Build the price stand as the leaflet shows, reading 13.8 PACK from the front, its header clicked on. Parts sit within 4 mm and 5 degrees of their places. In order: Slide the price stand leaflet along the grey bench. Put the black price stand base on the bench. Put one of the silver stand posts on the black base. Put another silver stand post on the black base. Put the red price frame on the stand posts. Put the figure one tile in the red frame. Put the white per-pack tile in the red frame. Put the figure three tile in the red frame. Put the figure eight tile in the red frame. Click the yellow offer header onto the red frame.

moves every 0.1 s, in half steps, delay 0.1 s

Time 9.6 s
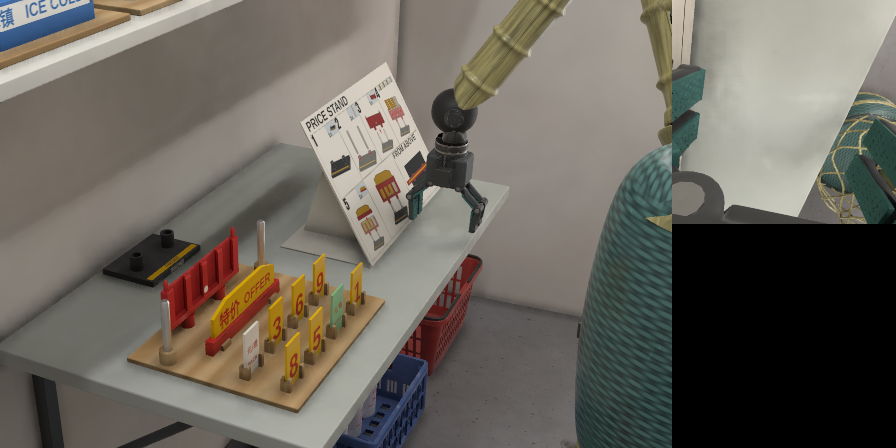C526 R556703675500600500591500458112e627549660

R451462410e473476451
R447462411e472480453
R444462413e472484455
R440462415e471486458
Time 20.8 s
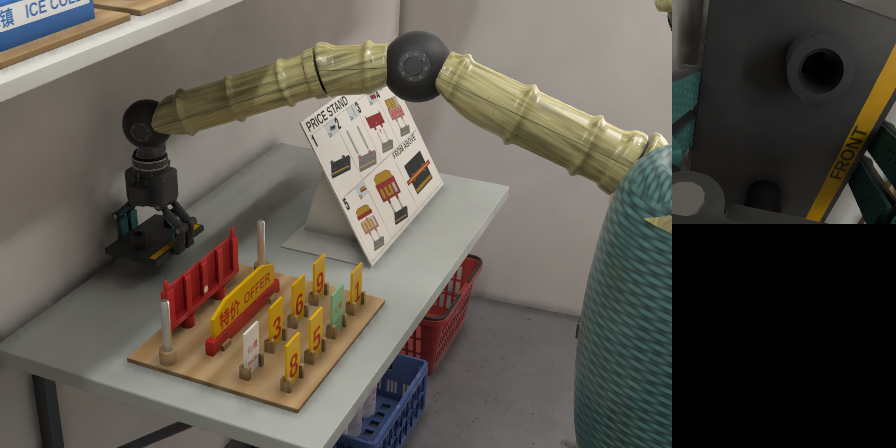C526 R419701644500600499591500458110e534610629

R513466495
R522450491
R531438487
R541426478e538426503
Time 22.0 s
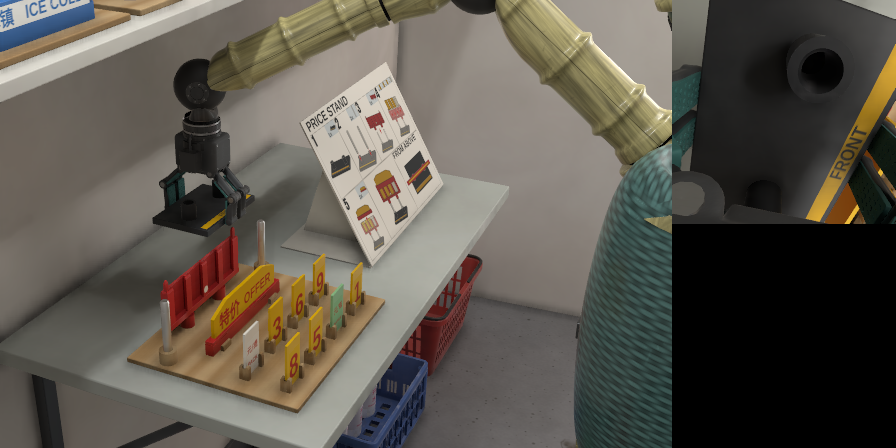C526 R446677627499600500591500458110e557571625

R585486460500498500500e553446486
R587488465e556448489
R590486471e555450492
R592486476e559454495
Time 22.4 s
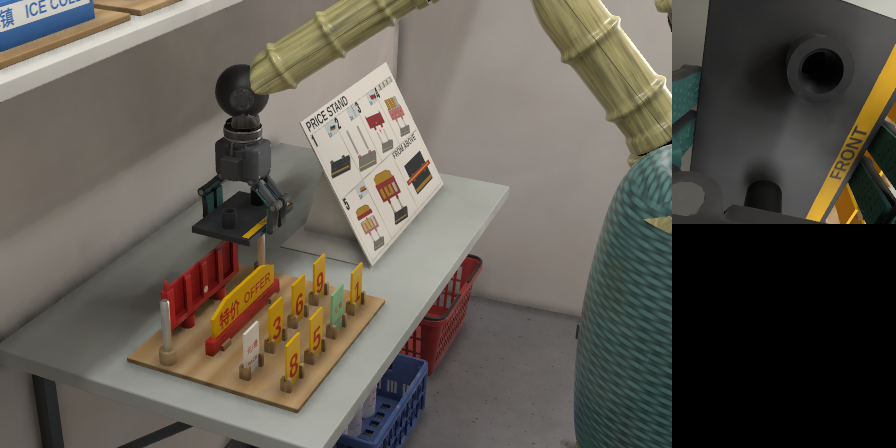C526 R464677619499600500591501459110e570558623

R593486484e560456498
R595486493e561460500
R594488497e562462504
R594492502e561470507
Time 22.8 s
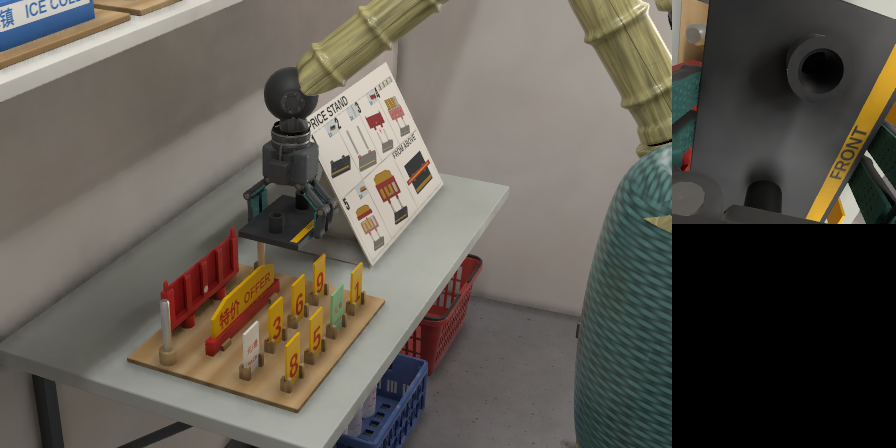C526 R484676615499600500591501459110e583548622

R593494509e562472508
R591496516e560478514
R590502523e556482515
R586510529e551486518
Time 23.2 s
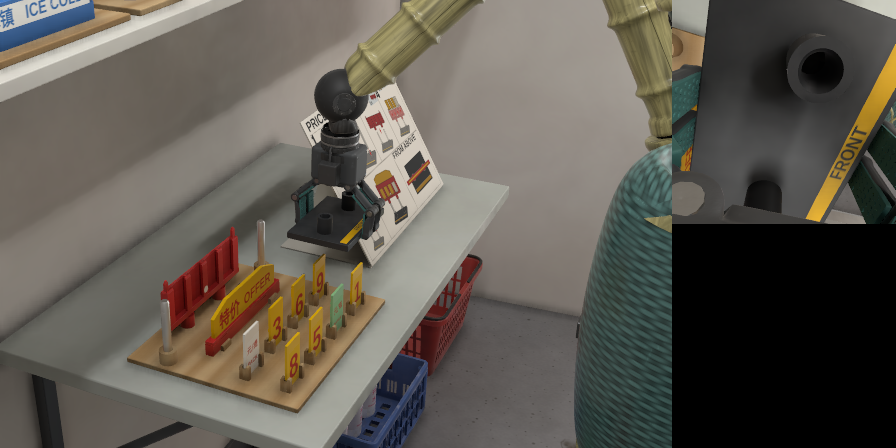C526 R504677617499600500591501459110e597542624

R583516532e545492518
R576524535e535498522
R571532539e525504522
R563540541e510508524
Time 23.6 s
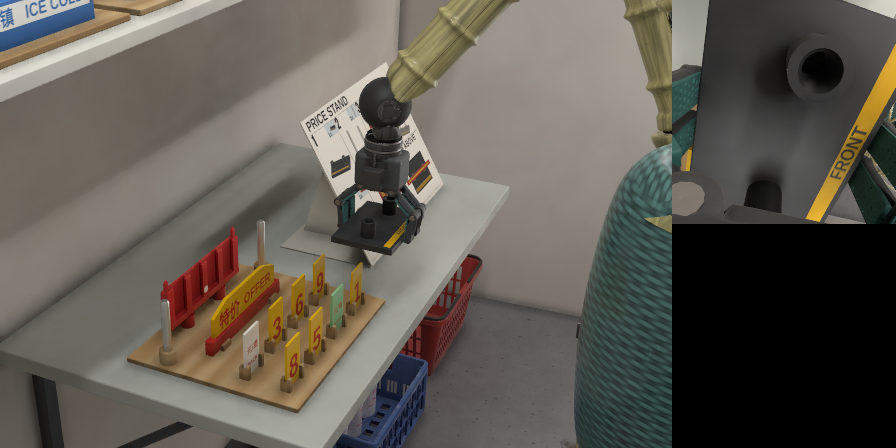C526 R522683625499600500591501459110e607539628

R555548542e498514527
R547552543e487518525
R539554542e480522526
R531548537e475524524
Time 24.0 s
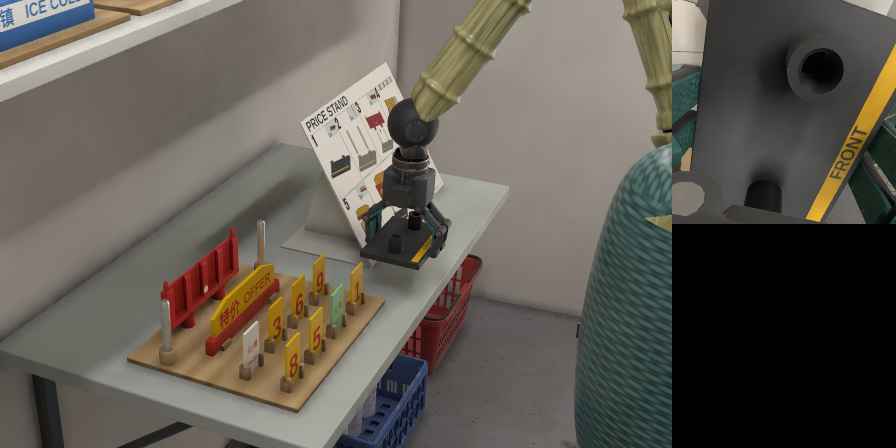C526 R534696634499600499591500459110e606541634

R523540529502500499500e475522517
R515524520e481518510
R508510509e489512505
R503498503e496508502
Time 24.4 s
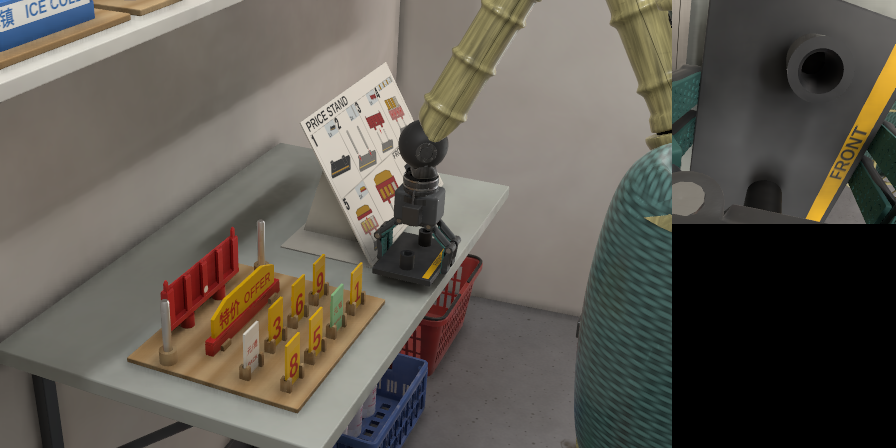C526 R539708642500600500591500459110e600546639

Re502502499
R500488500
hold
hold
hold
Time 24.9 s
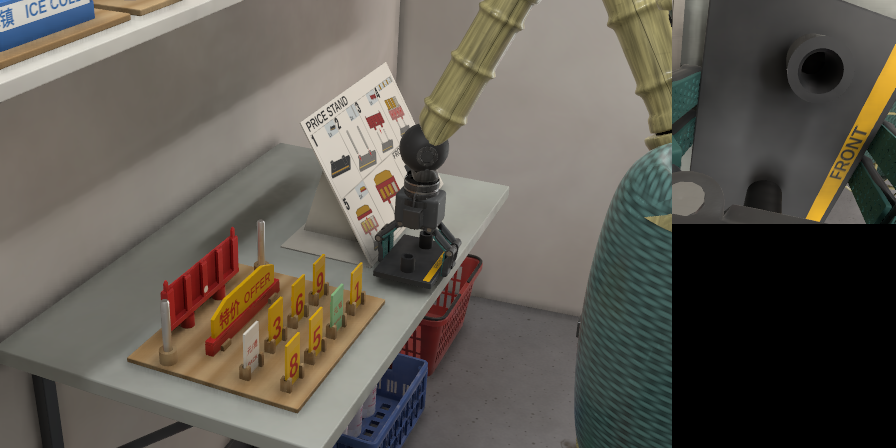C526 R539709642500600500591500459110e600546639

hold
R499490498
hold
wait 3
R501492497
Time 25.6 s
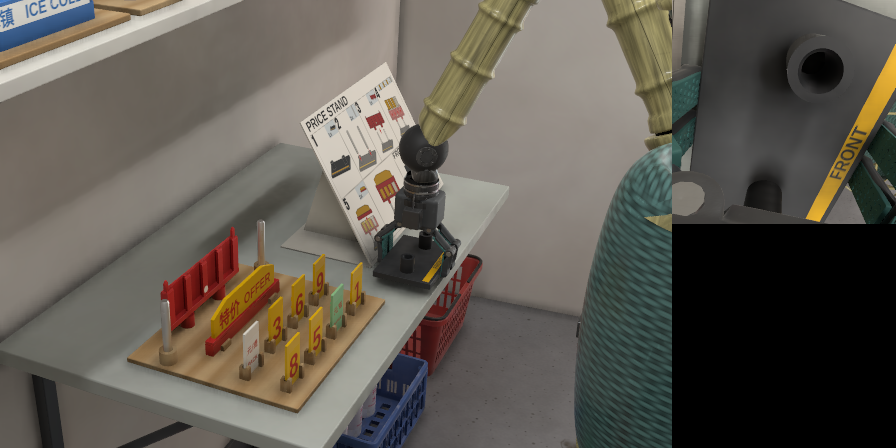C526 R539709642500600500591500459110e599546639

R501498497
R500500500
R500500500
R502500499
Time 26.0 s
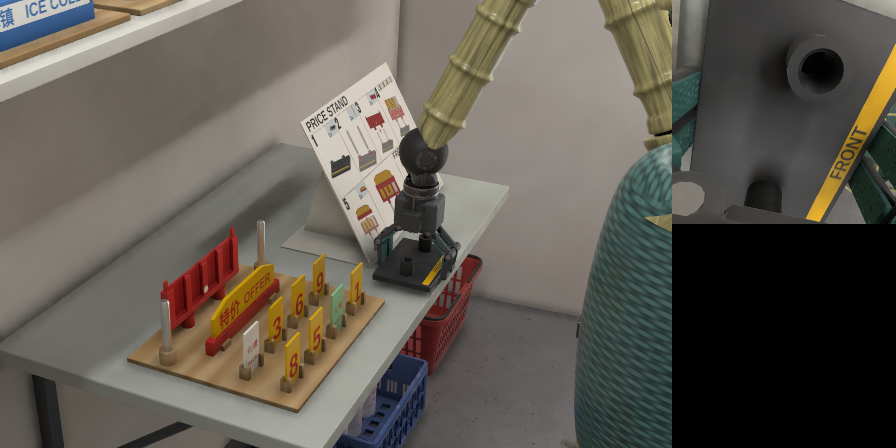C526 R539711642500600500591500459110e598547639

R501500497
R501500497
R499500498
R500488500
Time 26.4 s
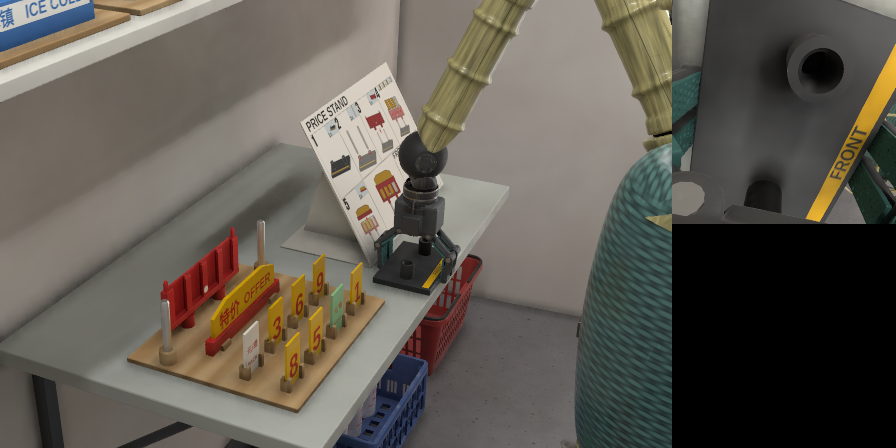C526 R539712642500600500591500459110e596548640

hold
R501490497
hold
R501488497500500500500
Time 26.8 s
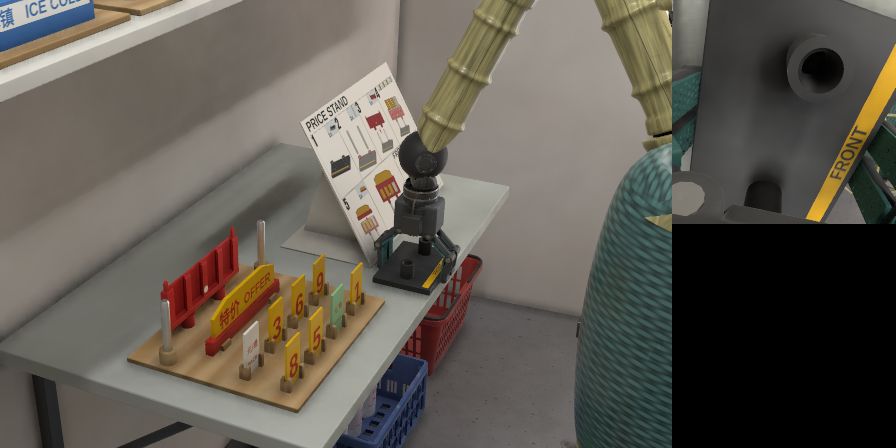C526 R539712642500600500591500459110e596548639

hold
R500500500500500500510
hold
R499494498
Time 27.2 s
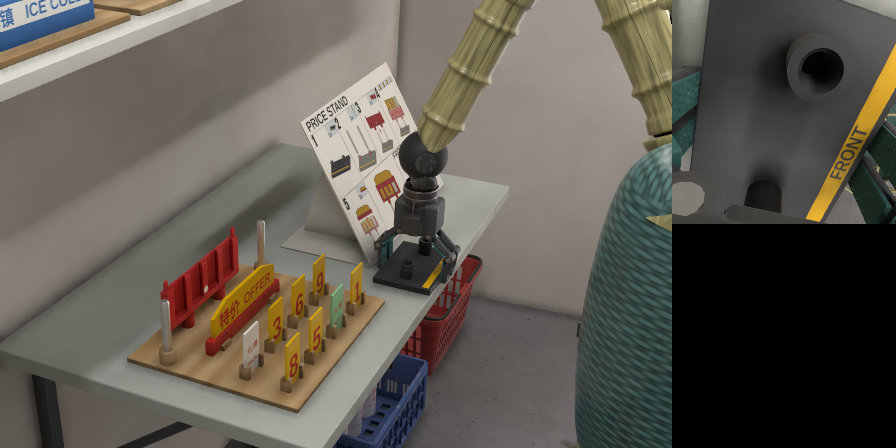C526 R539712642500600500591500459111e596548640

R502486499
R502470499
R500454500
R500444500e554478499
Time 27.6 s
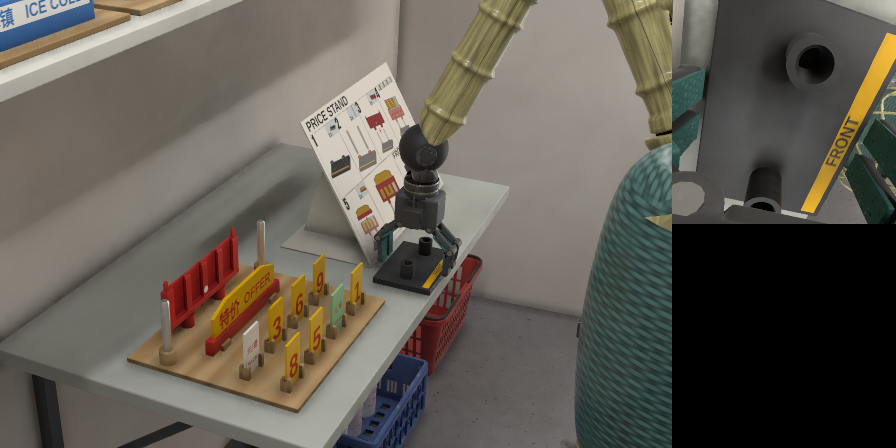C526 R539707642500600500591500459112e599546639

R500442500e555478501
R500450500e545482498
R499466498500500500500e532488498
R499482498
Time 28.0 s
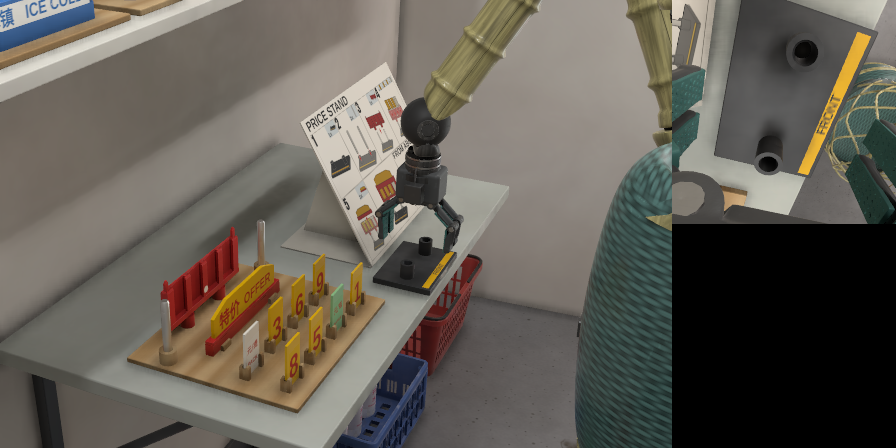C526 R539696642500600500591500459112e610542639

R500492500
hold
hold
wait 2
R489494489500500500460
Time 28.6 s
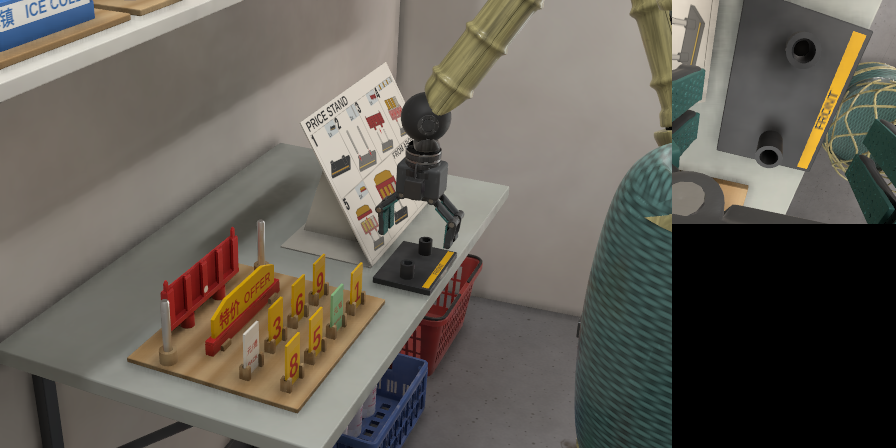C526 R539694642500600500591500459112e612541638

R474488479500500500460
R455478460500500500460
R438470446500500500460e472498470
R429466439500500500461e467500468
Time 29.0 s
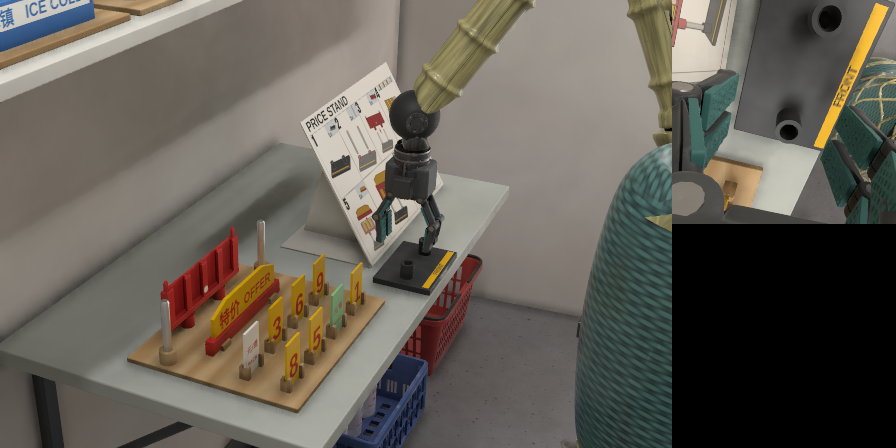C526 R532691636500600500591500459065e610540635

R423468437e462502466
R421470436e457504466
R419472437e456506467
R418474439e454510467
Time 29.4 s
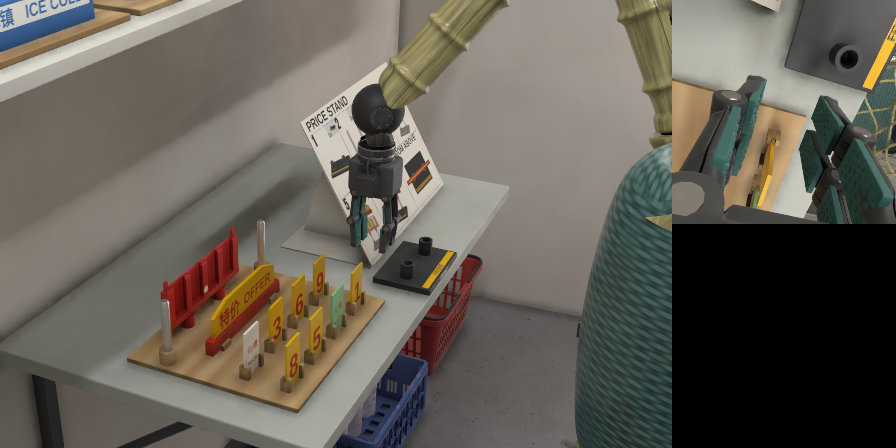C526 R515684622500600500591500459040e601540627

R418476439e451512466
R416478440e449516467
R415478438e448518465
R416478440e448520465
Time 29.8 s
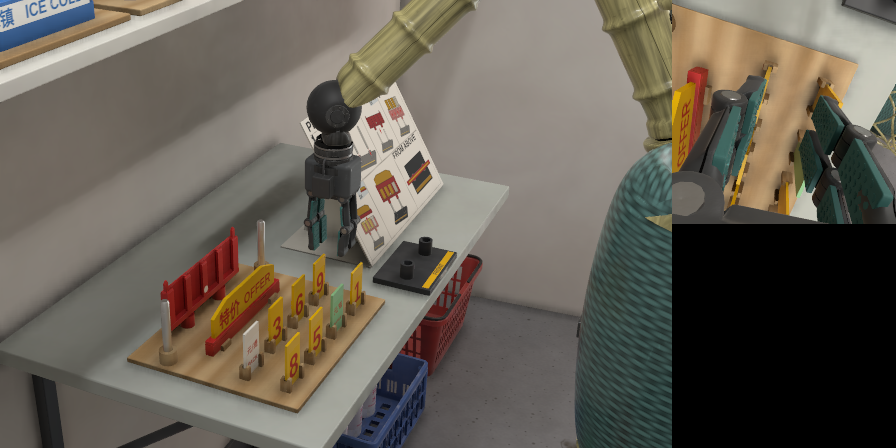C526 R497679608500600500591500459040e590543619

R416478440e450520465
R418476439e450524465
R418476439e450526463
R418476439e449528461
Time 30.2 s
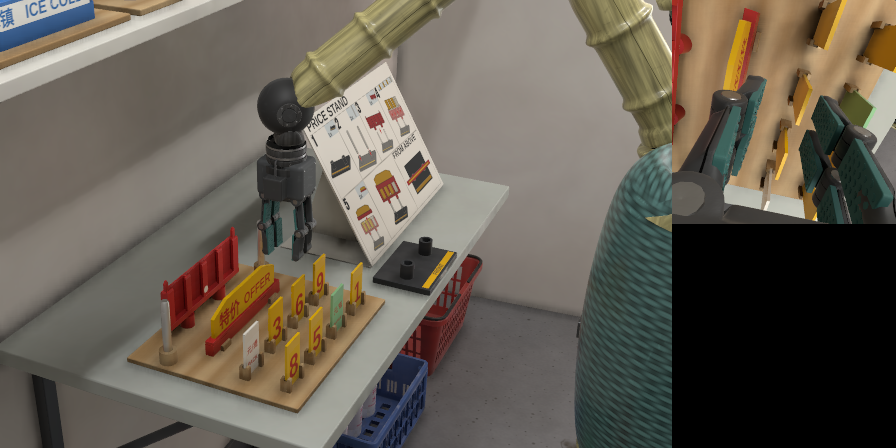C526 R479674595500600500591500459040e579548610

R417478437e449530461
R417480437e446534460
R417482437e446538460
R417486437e443544459
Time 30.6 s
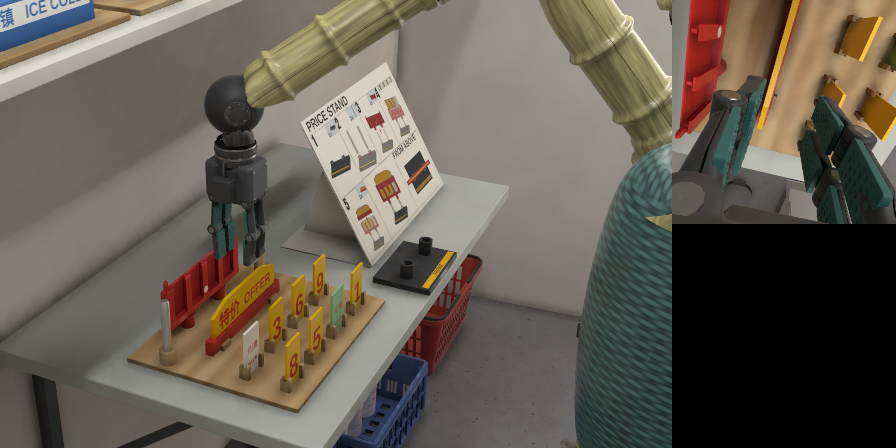C526 R461669581500600500591500459040e567555601

R415490438e440554476
R419496441e437562494
R425500447e438566507
R442502461e451554503
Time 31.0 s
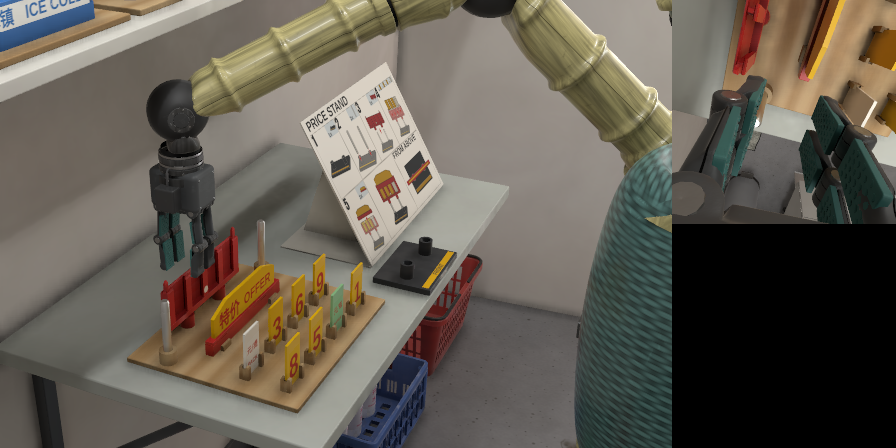C526 R443667568501600500591499459040e554566596

R461502475e471534493
R484502487e486514493
hold
hold
